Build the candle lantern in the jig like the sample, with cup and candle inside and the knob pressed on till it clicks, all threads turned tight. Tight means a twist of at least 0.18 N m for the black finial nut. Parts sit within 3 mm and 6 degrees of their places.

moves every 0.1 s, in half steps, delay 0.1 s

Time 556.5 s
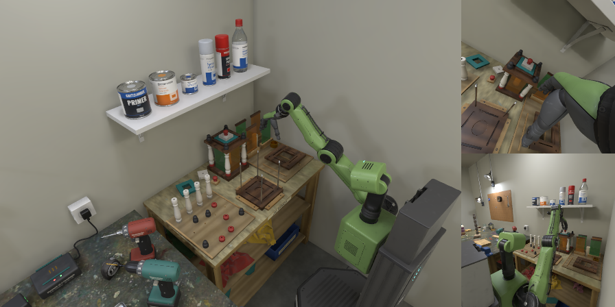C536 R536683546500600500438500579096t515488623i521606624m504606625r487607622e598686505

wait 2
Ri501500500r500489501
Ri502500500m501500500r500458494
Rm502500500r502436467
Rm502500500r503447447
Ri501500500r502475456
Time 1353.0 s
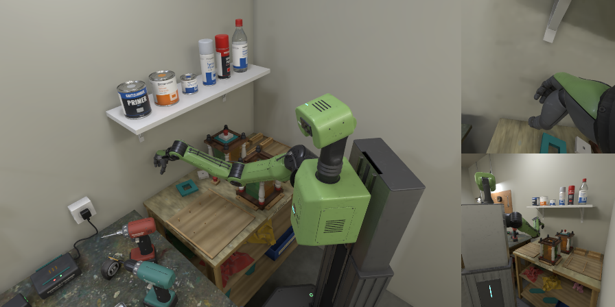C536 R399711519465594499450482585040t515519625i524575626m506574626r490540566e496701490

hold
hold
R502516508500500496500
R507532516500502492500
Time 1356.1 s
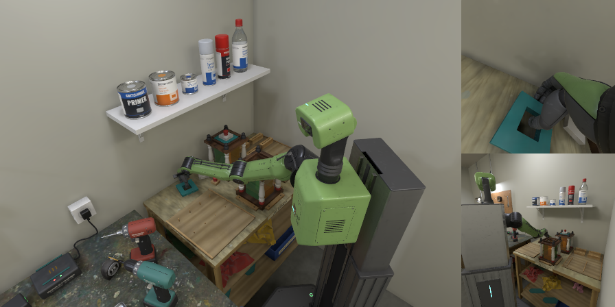C536 R420760545502600501449500586040t515519625i524575626m506574626r490540566e499701493

Ri500494500m500495500
Rt500505500i500494500m500494500
Rt500504500i500494500m500494500
Rt500504500i500494500m500494500
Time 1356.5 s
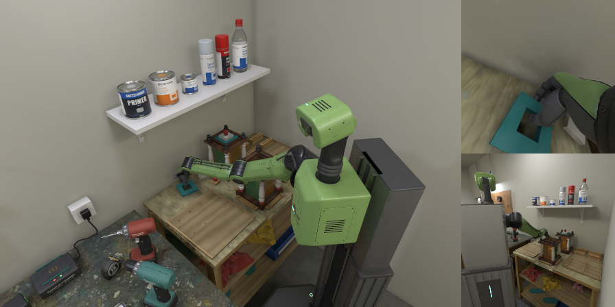C536 R420760545502600501449500586025t515527625i524567626m506567626r490540566e499701493

Rt500501500i500499500m500499500
Rt501510497i499496498m500496498r500500499
Rt502520493i498492497m500492496r500500497
Rt503527490i498487496m499488494
Rt502525491r500500497
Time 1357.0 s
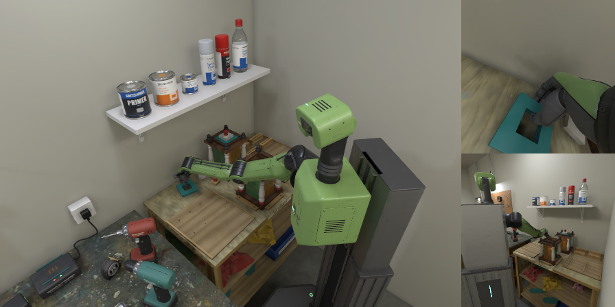C536 R420760545502600501449500586021t516529624i523565625m507565625r490540564e499701493

Rm499488495r500500497
hold
Rr500500497
hold
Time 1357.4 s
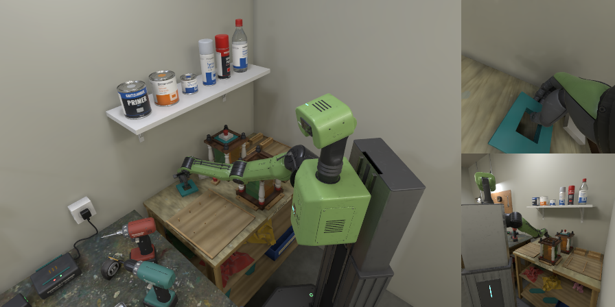C536 R420760545502600501449500586020t515529624i523565625m506565625r490540561e499701494

Rr500498498
hold
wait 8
R500490500
R500478500500502500500
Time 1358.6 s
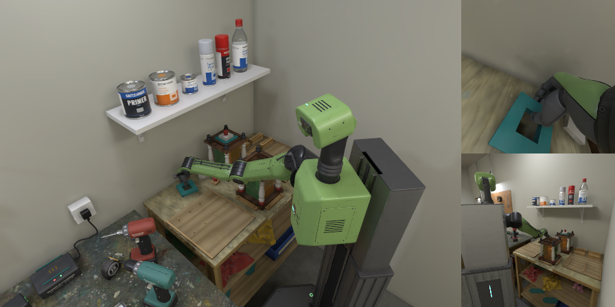C536 R420760545502600501449500586020t515529624i523565625m506565625r490538559e499701493

R500466500500506500500
R500460500500506500500
R500462500500506500500
R500470498
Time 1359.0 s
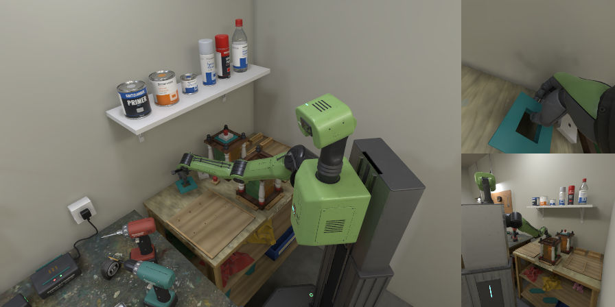C536 R420753545502600501452500588020t515529624i523565625m506565625r490538559e500701495

R500482498500502500500
hold
hold
hold
R491500480500494500500
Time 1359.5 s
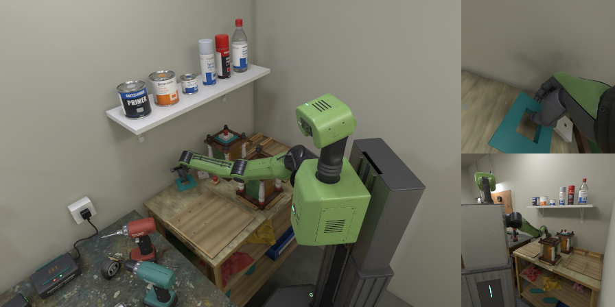C536 R420750545502600501454500589020t515529624i523565625m506565625r490538559e500701495

R480500457500488502500
R470502425500480502500
R465502404500474502500
R468502389500472504500
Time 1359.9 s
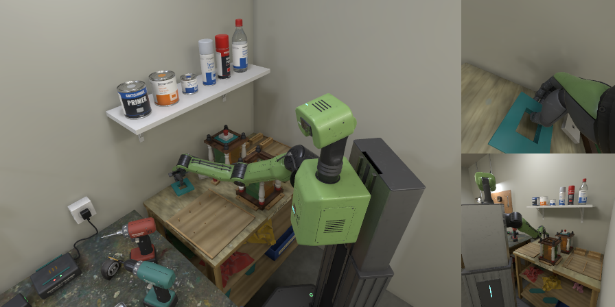C536 R415750534501600502444499583020t515529624i523565625m506565625r490538559e500704492

R474502381500470506500
R484502379500468504500
R494502378500468504500
R506500378500466506500
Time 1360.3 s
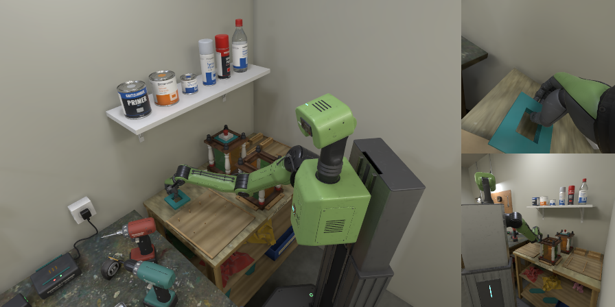C536 R411751507496600502425496566020t515529624i523565625m506565625r490538559e504715482

R518500379502466506500
R536498384502466506500
R553494391504466506500
R573490404508466508500
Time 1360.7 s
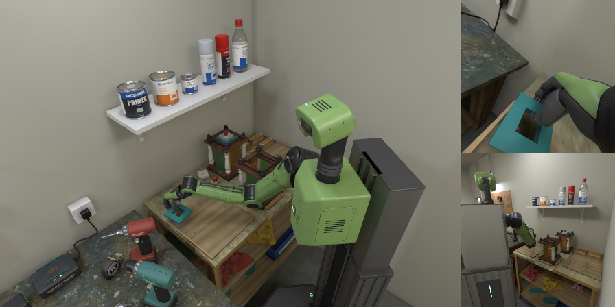C536 R416750486492600503413491549020t515529624i523565625m506565625r490538559e511723477

R590482419512464509500
R599472435515466513500
R595462447515468515500
R574464462513476511500
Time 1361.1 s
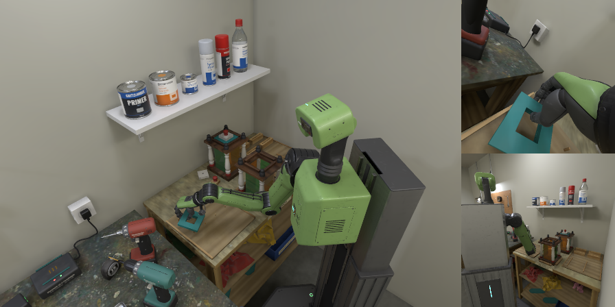C536 R434745470482598509405480524020t515529624i523565625m506565625r490538559e530732474

R551472473508482508500
R525486485504490504500
hold
hold
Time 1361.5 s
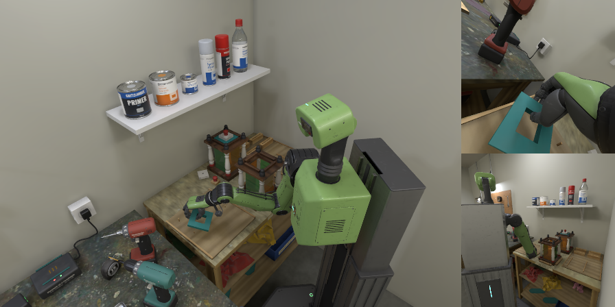C536 R444740466475596513404473512020t515529624i523565625m506565625r490538559e542734476

hold
hold
hold
R498500500
R498500500500500500500
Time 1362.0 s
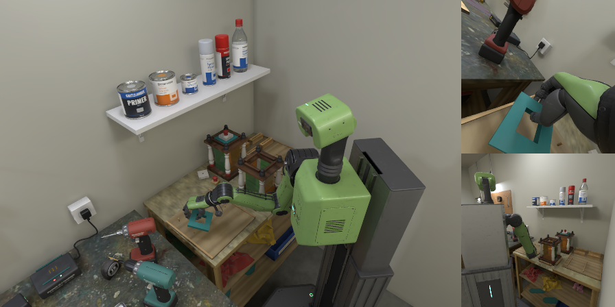C536 R443740466475596512404474513020t515529624i523565625m506565625r490538559e542734476

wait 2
R500498500
R500492500e500492500
R500480498e500482500
R500470498e500470500
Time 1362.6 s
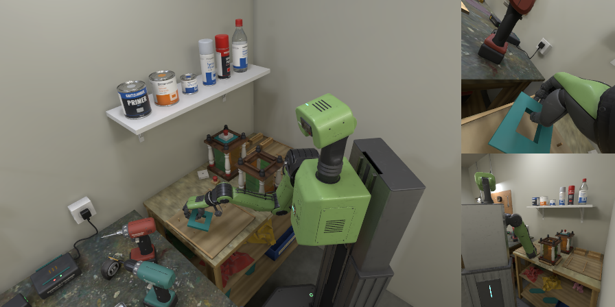C536 R443740466475596513404474513020t515529624i523565625m506565625r490538559e541733476

R500464500e502462500
R500456500e500456500
R502448500e496454500
R500442500e494454500
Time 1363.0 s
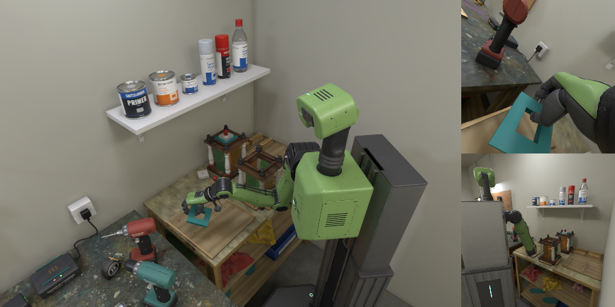C536 R443732466475596513404474513020t515529624i523565625m506565625r490538559e541726476

R500446500e496454500
R500452500e500454500
R500456500e502456500
R500456500e500456500
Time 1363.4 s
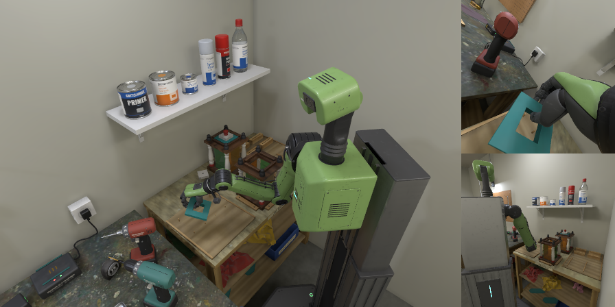C536 R443721466475596513404473513020t515529624i523565625m506565625r490538559e541716476

R500456500e500456500
R500454500e500456500
R500454500e500456500
R500452500e500456500
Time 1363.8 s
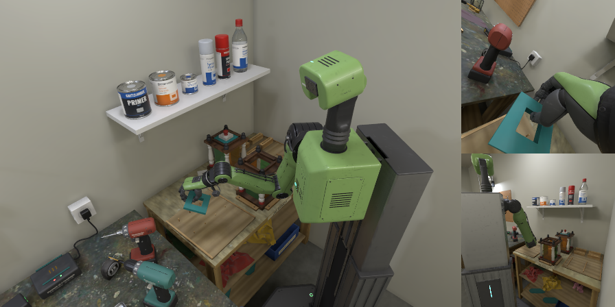C536 R443711466475596513404473513020t515529624i523565625m506565625r490538559e541706476

R500452500e500456500
R500454500e500456500
R500456500e500456500
R500456500e500456500
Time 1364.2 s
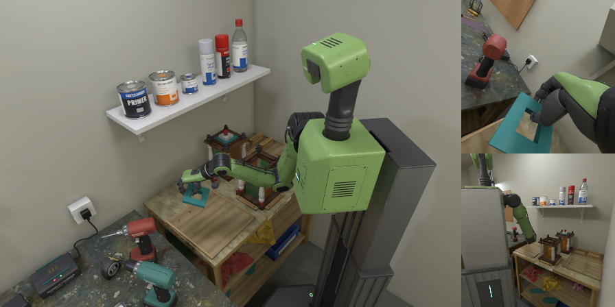C536 R443701466475596513404473513020t515529624i523565625m506565625r490538559e541697476

R500456500e502456500
R500456500e502456500
R500452500e500456500
R502454500e500456500
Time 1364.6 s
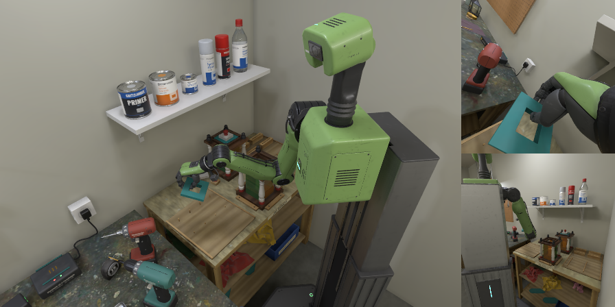C536 R443692466475596513404473513020t515529624i523565625m506565625r490538559e541687476

R500454500e500456500
R500456500e500456500
R500458500e502456500
R500468500e506458500
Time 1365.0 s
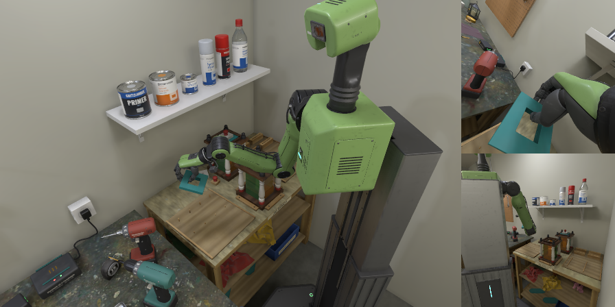C536 R443681466475596513404473513020t515529624i523565625m506565625r490538559e541675476

R500478498e506470500
R502486498e502484500
hold
R500498500
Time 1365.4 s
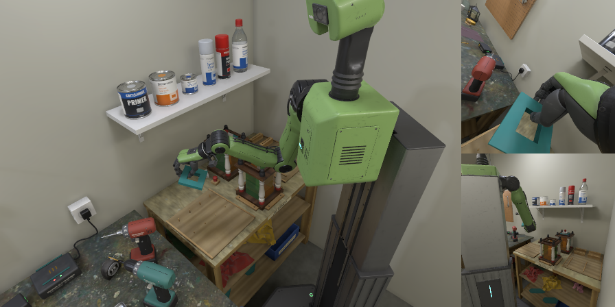C536 R443677466475596512404474513020t515529624i523565625m506565625r490538559e542671475

hold
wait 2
B500500497
B500500487
B500500471
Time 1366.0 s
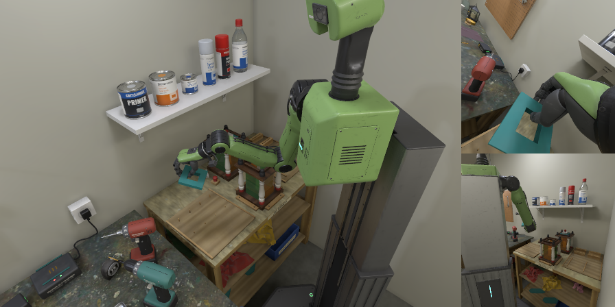C536 R443677466475596513404474513020t515529624i523565625m506565625r490538559e542671476

R502498502 B500500455
B500500442
B500500433
R502500500 B500500428
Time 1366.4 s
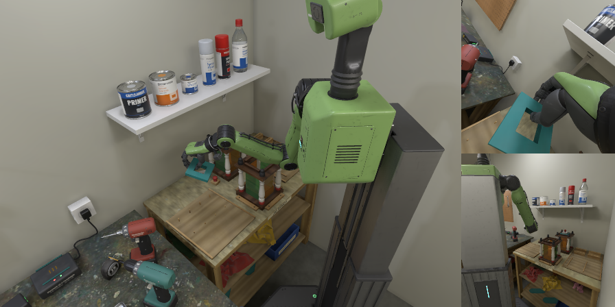C536 R451677481477596516407474524020t515529624i523565625m506565625r490538559e550671479

B500500428
B500500430
R500498500 B500500437
B500500447
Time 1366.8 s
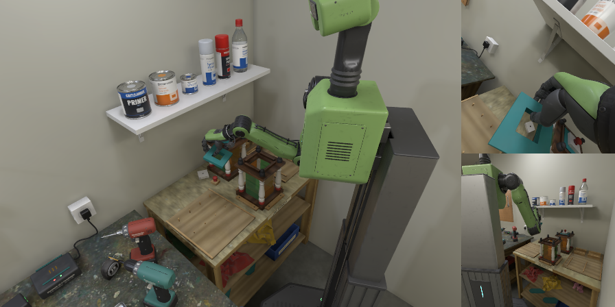C536 R472677508481596520415473545020t515529624i523565625m506565625r490538559e570671483

B500500461
R498498498 B500500476
hold
R496498498
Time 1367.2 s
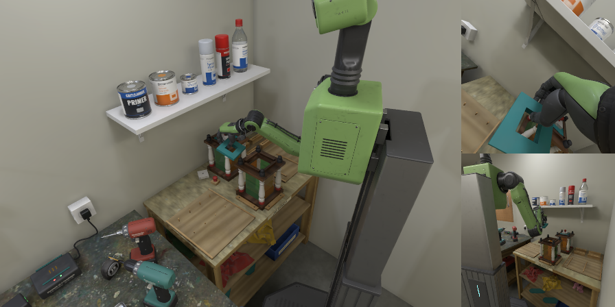C536 R483677517483596522420473553020t515529624i523565625m506565625r490538559e575671483

hold
hold
hold
R514512505498504498500
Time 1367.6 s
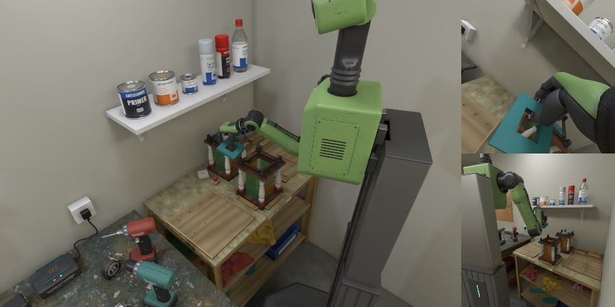C536 R482677517483596522420473553020t515529624i523565625m506565625r490538559e575671483

R529526513496508498500
R551542523496514498500
R572550532494518498500
R588552540494518500500
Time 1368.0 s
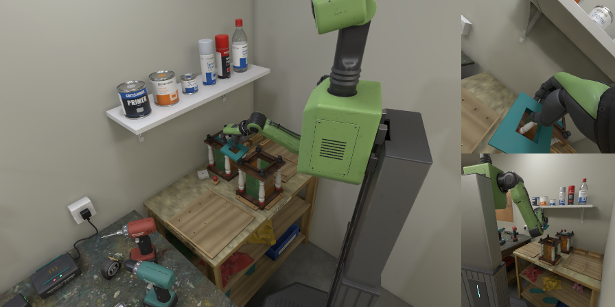C536 R490684521486597521423476560020t515529624i523565625m506565625r490538559e587668487

R592550541496516502500
R590552538496512500500
R582552532494510498500
R563546523494506496500
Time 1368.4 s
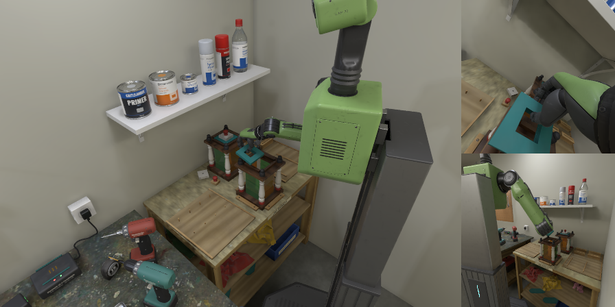C536 R507693528487597519430477568020t515529624i523565625m506565625r490538559e605658496

R543534514496504496500
R520518505498502496500
hold
R500500498
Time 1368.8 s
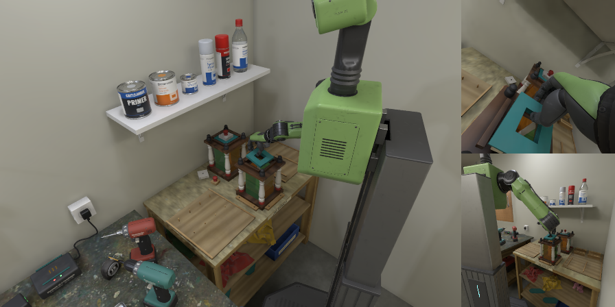C536 R517701531490598516432481571020t515529624i523565625m506565625r490538559e613650500

hold
hold
R500506500500498500500
R500512502502494500500
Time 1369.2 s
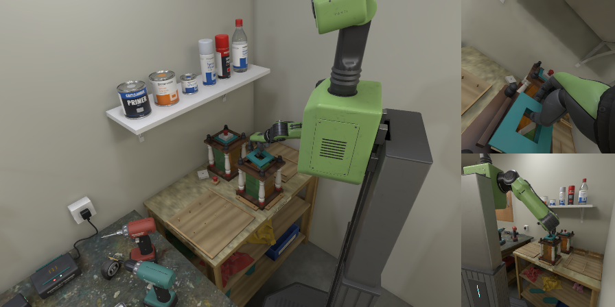C536 R517701531490598516432481570020t515529624i523565625m506565625r490538559e613650500

R500516502502492500500
R500516500502492500500
R502514500
R502510500
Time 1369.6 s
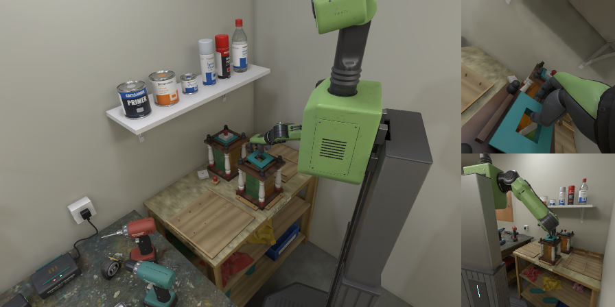C536 R517705532489598517428481567020t515529624i523565625m506565625r490538559e613650499

R500508500
R500506498
R500502498500500500500
hold
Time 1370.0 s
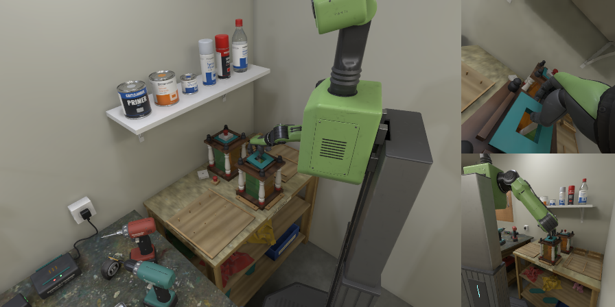C536 R517706532489598517428481566020t515529624i523565625m506565625r490538559e613651498

R500500496
R500500494
R500500492
R500500494500500500500
R500502496
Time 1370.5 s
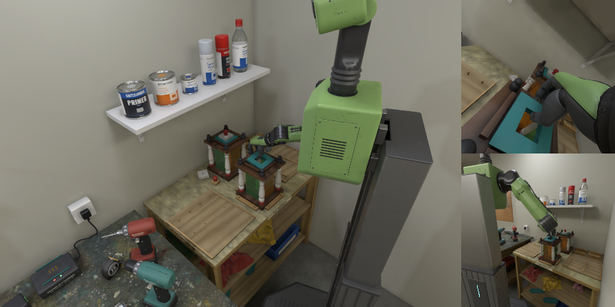C536 R517706531490598516428481566020t515529624i523565625m506565625r490538559e613652498

R500504498
R502506500498502502500
R502508500
R502506500498500502500
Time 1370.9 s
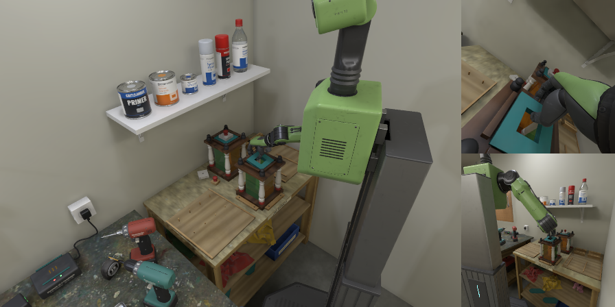C536 R517707531489598516428481567020t515530624i523565625m506565625r490538559e613652497

hold
hold
hold
R502500500
hold
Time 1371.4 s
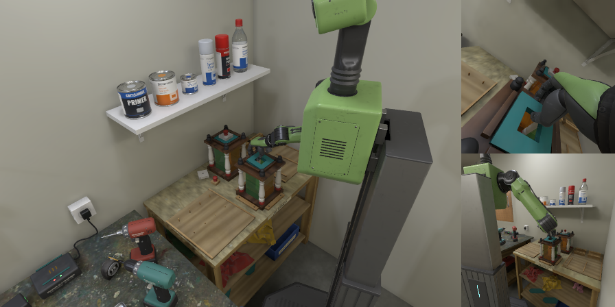C536 R517707531488598515428481567020t515530624i523565626m506565625r490538559e613652497

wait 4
Rt501512497i499493499m500494498
Rt500501500i500499500m500499500
Rt500498500i500501500m500501500
Rt500497500i500502500m500502500
Rt500496499i500503499m500503499
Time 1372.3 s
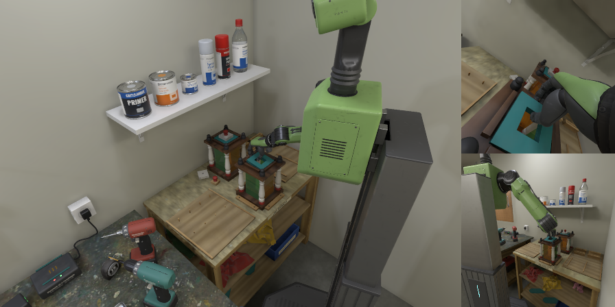C536 R517707531488598515428481567023t515529624i524567626m506567626r490538559e614651497

Rt500494500i500506499m500506499r500500502
Ri500506499r500501504
Rt500496501i500504500m500502500r500502506
Ri500501500
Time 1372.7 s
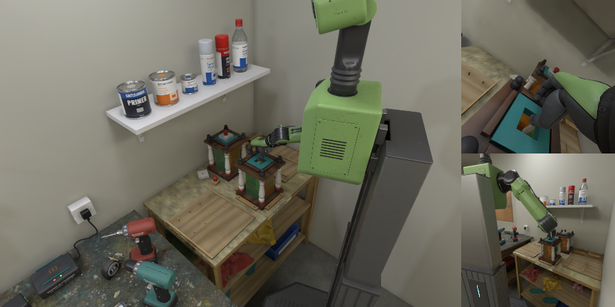C536 R518708531488598515428481567034t515523624i524572625m506572625r490538560e614651497

Ri500499500r500501503
Rr500500502
Rr500500501
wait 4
R500486500500502500500t500492500i500508500m500509500
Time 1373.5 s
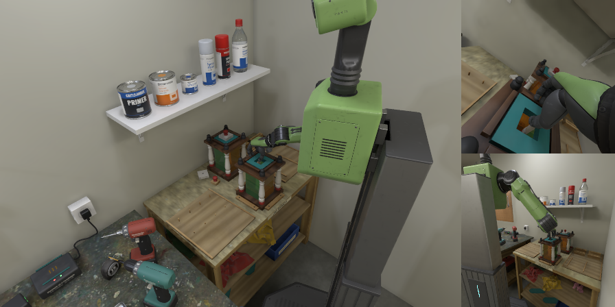C536 R517708531488598515428481567036t515521624i524573625m506572625r490540566e614652497

R500472500500504500500t500483500i500516500m500517500
R500462500502504500500t500483500i500516500m500517500
R498460502502506502500
R493450510500514504500
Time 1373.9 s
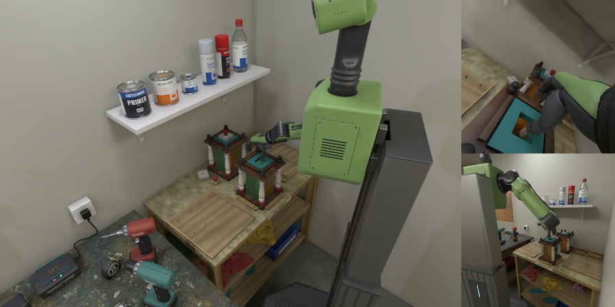C536 R517702531488598516430481569067t515506625i524588625m506588625r490540566e614649500

R485444521500526506500
R474450535498536508500
R464462544495542510500
R458470544491542510500
